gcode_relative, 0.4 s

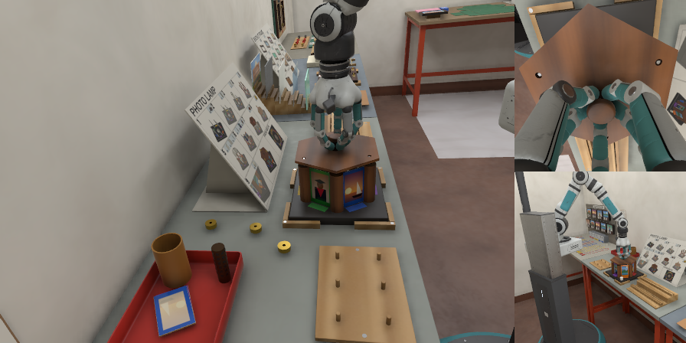R 360 -325 150, -1 0 -100, 18 -98 0, 18, tips 0 -16 146, 16 -5 146, 10 14 146, -10 14 147, -16 -5 146. Base. Camera 608 387 502, -8 -87 -48, -98 15 -12

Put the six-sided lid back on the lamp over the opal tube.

G91 G1 X-0.6 Y0.0 Z-10.4 A0.0 B0.0 C0.0 S3.1
